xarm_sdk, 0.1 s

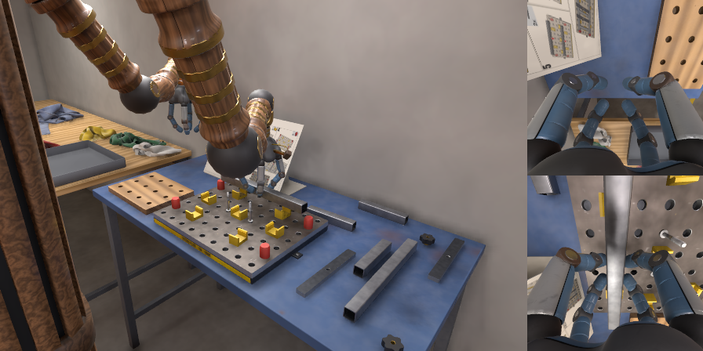R 619 49 955, 0 0 -100, -70 71 0, 38, tips 0 -29 178, 28 4 178, 3 28 178, -28 -3 178. L 681 512 1056, 0 0 -100, -71 -71 0, 42, tips 0 31 179, 31 0 179, 0 -30 179, -31 0 179. Base. Camera -163 -663 1454, 69 61 -39, 67 -74 1
right.set_servo_cartesian([618.6, 49.1, 955.4, -180.0, -0.1, -135.3])
right.set_gripper_position(165)
right.move_thumb(0.0, -29.4, 178.1)
right.move_index(28.3, 3.5, 177.7)
right.move_middle(2.7, 28.1, 177.7)
right.move_ring(-27.6, -3.1, 177.7)
left.set_servo_cartesian([681.2, 512.2, 1056.4, 179.9, -0.3, -45.0])
left.set_gripper_position(181)
left.move_thumb(0.0, 30.9, 179.1)
left.move_index(30.9, 0.1, 179.0)
left.move_middle(-0.3, -30.3, 179.2)
left.move_ring(-31.0, -0.2, 178.7)
base.move(0.0, 0.0, 0.0)

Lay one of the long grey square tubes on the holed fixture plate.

right.set_servo_cartesian([619.3, 49.1, 956.0, -180.0, -0.1, -134.8])
right.set_gripper_position(99)
right.move_thumb(0.0, -15.6, 171.1)
right.move_index(12.3, -10.5, 169.7)
right.move_middle(-9.7, 12.8, 169.4)
right.move_ring(-12.5, 9.6, 170.4)
left.set_servo_cartesian([681.2, 512.1, 1056.4, 180.0, -0.2, -45.0])
left.set_gripper_position(183)
left.move_thumb(0.0, 31.0, 179.1)
left.move_index(31.0, 0.1, 179.0)
left.move_middle(-0.3, -30.4, 179.2)
left.move_ring(-31.1, -0.2, 178.7)
